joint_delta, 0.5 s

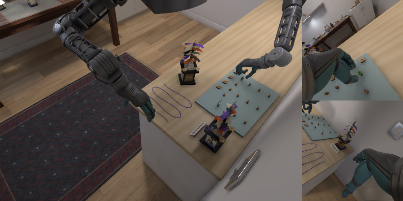R joints -24 56 23 122 76 -68 -26, 412 -385 1016, 1 0 -100, 78 63 0, 96, tips 15 -12 123, 21 106 124, 4 106 125, -13 107 122. L joints 70 57 -106 98 107 -79 -126, 343 284 864, -1 0 -100, 95 32 -1, 28, tips 15 -25 125, 24 -68 125, 7 -68 126, -10 -40 66. Torso joints 451. Base. Camera 815 -533 1612, -55 28 -79, 43 90 1

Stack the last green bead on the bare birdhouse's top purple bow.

R500500500500500500500500t500500500r500500500 L491491476471497528472500t500500500i500500500m500500500r500500500 B500500500
